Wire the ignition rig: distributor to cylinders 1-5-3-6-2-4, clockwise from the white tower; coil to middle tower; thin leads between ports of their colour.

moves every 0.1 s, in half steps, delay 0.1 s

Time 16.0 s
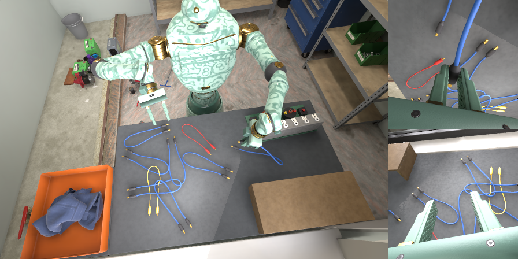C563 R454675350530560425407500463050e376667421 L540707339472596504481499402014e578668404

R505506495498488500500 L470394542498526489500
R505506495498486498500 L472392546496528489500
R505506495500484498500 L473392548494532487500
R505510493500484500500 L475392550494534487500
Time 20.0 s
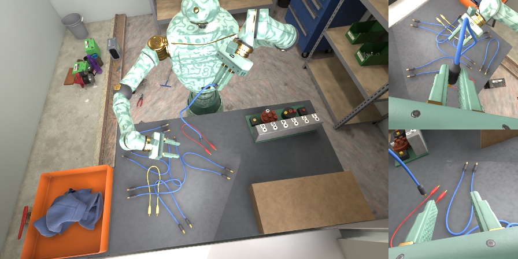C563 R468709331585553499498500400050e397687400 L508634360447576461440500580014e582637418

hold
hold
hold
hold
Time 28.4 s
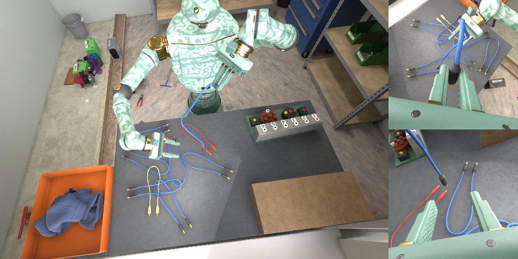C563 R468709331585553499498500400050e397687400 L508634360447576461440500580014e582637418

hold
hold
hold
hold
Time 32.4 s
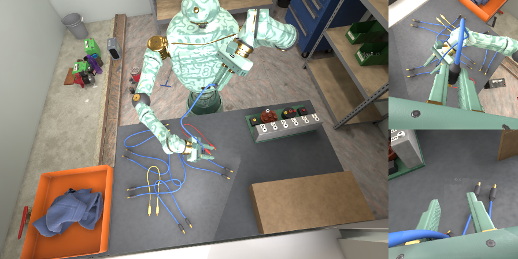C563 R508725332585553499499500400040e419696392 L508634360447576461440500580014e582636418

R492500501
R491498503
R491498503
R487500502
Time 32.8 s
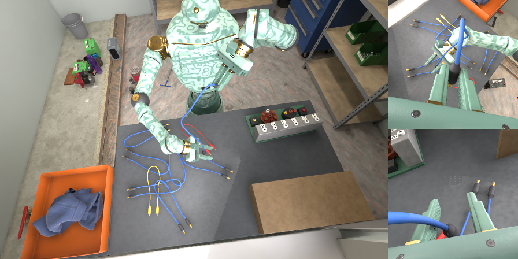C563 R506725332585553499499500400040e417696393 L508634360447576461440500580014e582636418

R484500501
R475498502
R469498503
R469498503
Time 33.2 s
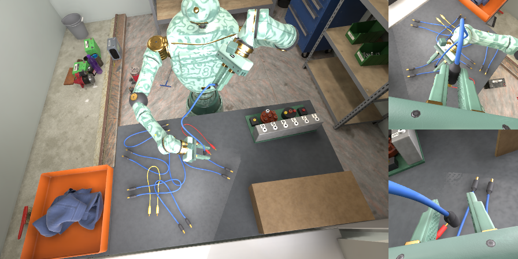C563 R502725332585553499499500400040e415696394 L508634360447576461440500580014e582636418

R471500501
R477500502
R486498502
R494498501
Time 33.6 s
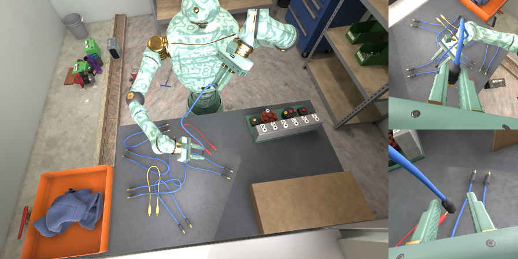C563 R496725332585553499499500400040e410696395 L508634360447576461440500580014e582636418

hold
hold
R505506509500500502500
R509514516501500504500
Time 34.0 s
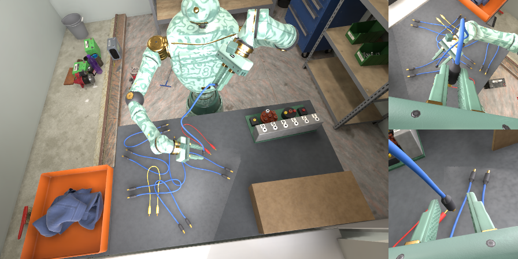C563 R495725332585553499499500400040e410695395 L508634360447576461440500580014e582636418

R514518515501500504500
R517518509
R515512507
R510506504
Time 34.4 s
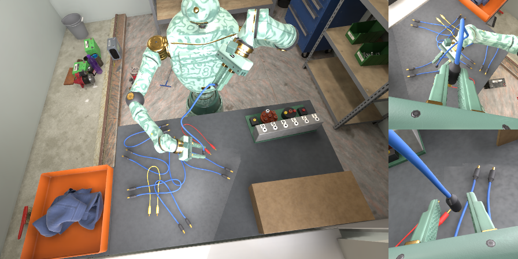C563 R499729335584555499499500400040e411697395 L508634360447576461440500580014e582636418

hold
hold
hold
R494492499
R488486498
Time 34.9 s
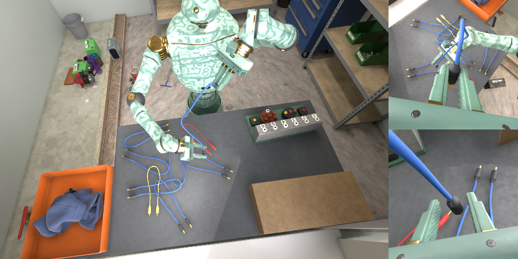C563 R499730335584555499499500400040e411697395 L508634360447576461440500580014e582636418

R492488497498500502500
hold
R502498500
hold
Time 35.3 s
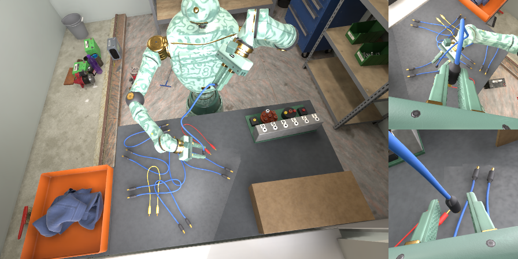C563 R498728334583555499499499400040e410696395 L508634360447576461440500580014e582636418

hold
R500498502500500500460
hold
hold
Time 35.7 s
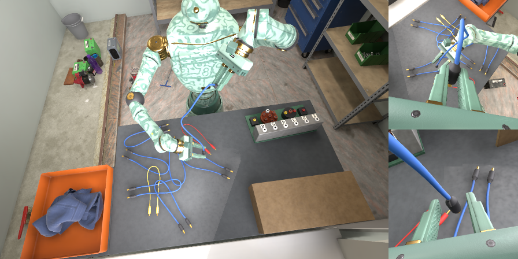C563 R498728335583556499499500400022e410696395 L508634360447576461440500580014e582636418

hold
L500502502
R500490500 L500520502
R500480500500502500500 L500544500
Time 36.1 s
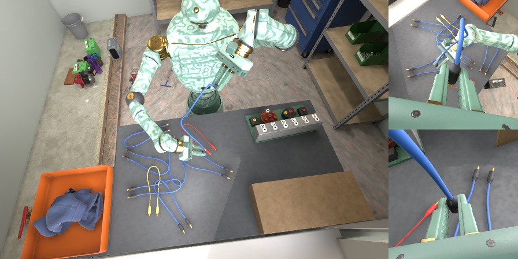C563 R498728335583556499499500400014e410696395 L508635360448576461440500580014e582637418

R498470498 L504572499497500504500
R495462495500504500500 L504592499497500506500
R492456490500506500500 L507604495495498507500e549582484
R488454488500506500500e496486499 L507610493494498509500e549592488
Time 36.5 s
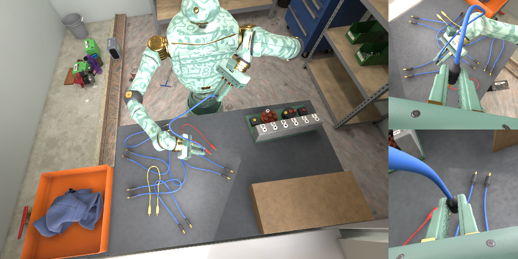C563 R497721334583556497496500400014e409693395 L509652359446573459440500580014e590647415

R484452485500508500500e492474499 L510612490492498511500
R483454483500510500500 L515612486490498512500
R477454482500512500500 L520610481487498516500
R469456478500514500500 L523608475485496518500
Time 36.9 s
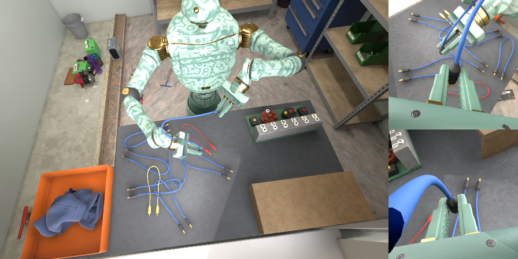C563 R494711330583556491490500401014e408688395 L511677356440565453438500579014e601668414

R461458477500516502500 L529598462482496523500
R453462478500518502500 L533586451477496526500
R452474484502520500500 L534562445477494526500
R457484489502518500500 L532538445477494525500
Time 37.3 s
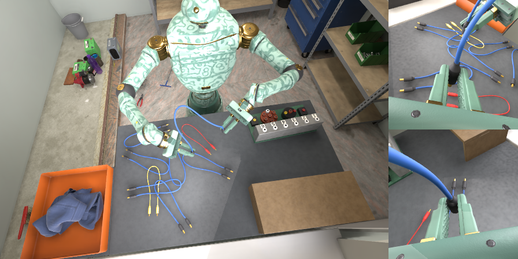C563 R485702325580557481477500403014e403683397 L518697346431545443436499577014e609691421

R468492495500514502500 L527518452482496519500
R480496499500510502500 L518504465488496512500
R489498502 L509498481
R495498503 L501498496498498502500
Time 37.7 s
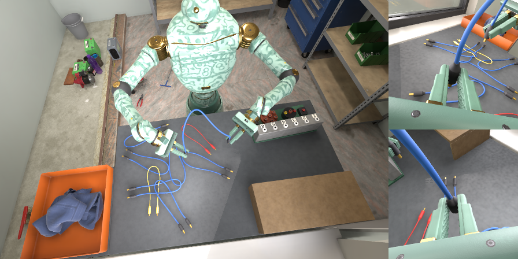C563 R478701323577557473467500405014e398681399 L523701336428529437434500575014e609702424

hold
L500500502
hold
hold
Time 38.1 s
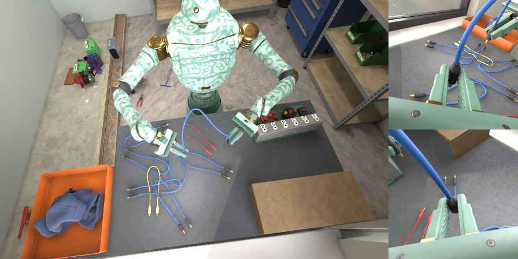C563 R478701324577557474467500405014e398681400 L523701336429529436433500575014e609702424

hold
B500500501
B498501508
B494501520
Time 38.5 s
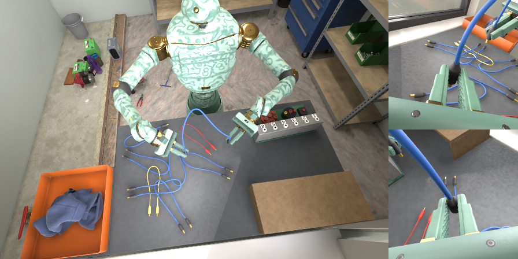C563 R479701324578557474468500405014e398681400 L523701336429529436433500574014e609702424

B489502534
B485503547
B481503558
R502498502 L502498502 B479503565
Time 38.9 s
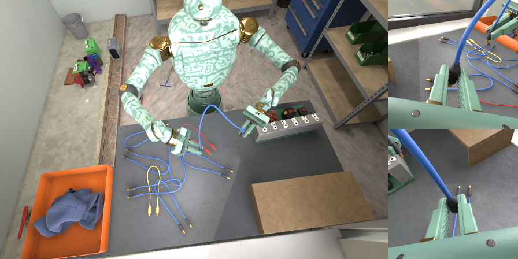C563 R499701328580557483479500402014e407681395 L541701346437529428425500566014e615702440

B478504570
B477504571
B478504570
B479504566
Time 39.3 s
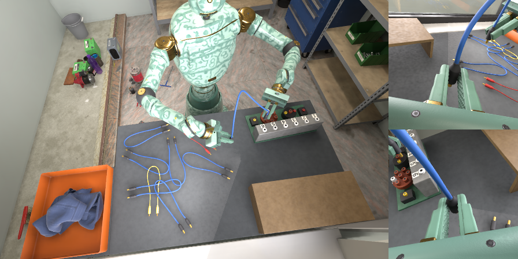C563 R534701342582558501501500400015e430681388 L572701369454529416413500549014e623702475

B482503558
B485502548
R498500500500500498500 B489502536
B493502522
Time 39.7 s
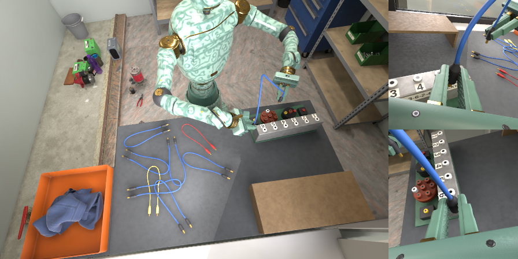C563 R558701358581557514517500402015e449681386 L591700391468529410406500533014e624702507

hold
hold
hold
R498498500
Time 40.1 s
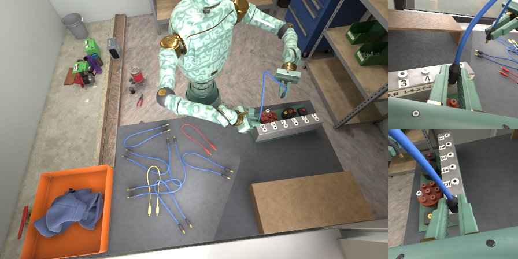C563 R562701361581557516520500402015e454682386 L594701394470529409405500531014e624702514

hold
hold
hold
R500502500 L497516495
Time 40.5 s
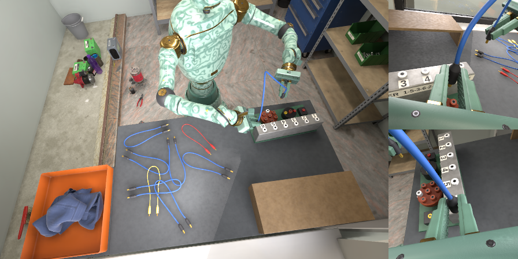C563 R562701361581557516520500402015e454682386 L594701394470529409405500531014e624702513

R504506503 L496534489
R506512503 L493552481
R508516503 L490564474
R508518503 L487574467500500500500
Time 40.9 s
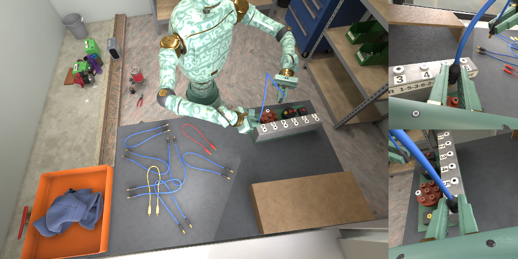C563 R562703361581557516520500402015e454682386 L593710391470529409405500531014e622706512

R508516503500500502500 L487578467
R508514503 L491570472500500498500
R506512503 L494556479
R504510503 L494542487
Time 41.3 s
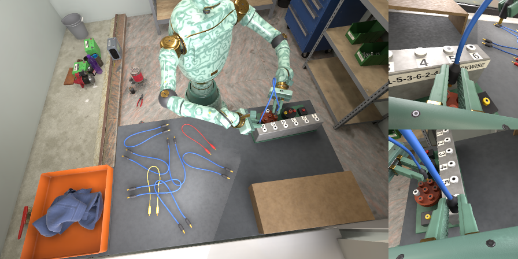C563 R564707362580558517520501402015e456684386 L590725384470529409405500532014e616713506

R502506502 L495528493
L498514498
R500500502 L500504500
hold
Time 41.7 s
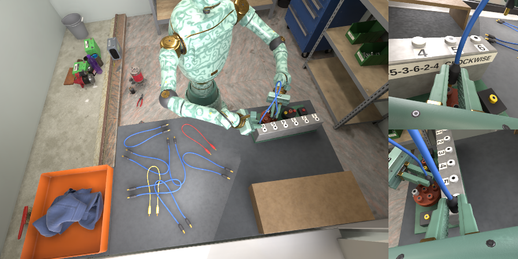C563 R565708362580558516520500402015e456685386 L590731382470529409405500531014e614716504

hold
hold
L500502500
L500508500
L500510502
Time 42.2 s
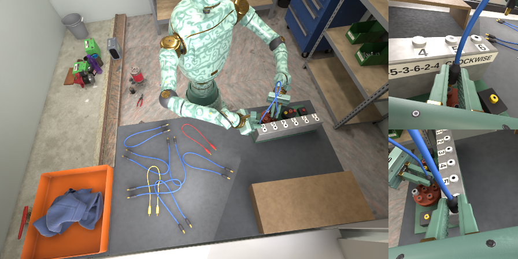C563 R565708362580558516520500402015e456685386 L590731382470529409405500531014e614716504

L500508502
L500508500
L500510500
L500510502
